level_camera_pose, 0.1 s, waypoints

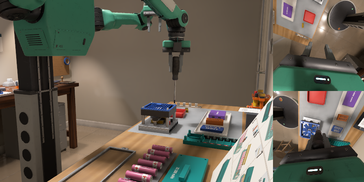R 167 62 1004, -1 100 1, 100 1 -3, 29. L 96 -133 1275, -1 100 -1, -98 0 17, 45. Base. Camera 309, 0 15 99, 100 1 0
R542516501499600501600501497029 L524467569499600499402500517045 B500500500

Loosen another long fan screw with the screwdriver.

R542517501499600500598501519000 L524467569500600499402500517045
